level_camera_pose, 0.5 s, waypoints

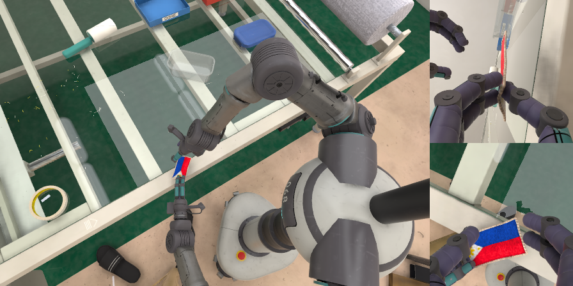R -45 716 267, -39 92 10, 47 10 88, 31, tips 0 -22 96, 8 20 97, -8 20 96. L -35 772 201, -3 0 100, 12 99 0, 0, tips 0 4 96, 8 -5 96, -8 -5 97. Camera 813, 8 92 38, 100 -8 0
R489679317461592510547510588031t500500500i500500500m500500500 L491693300497500600512599500000t500500500i500500500m500500500

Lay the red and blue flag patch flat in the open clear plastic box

R498653334463585463556552565024t500503501i500498501m500498501 L495669316505462593544584532000t500492496i500505498m500506498
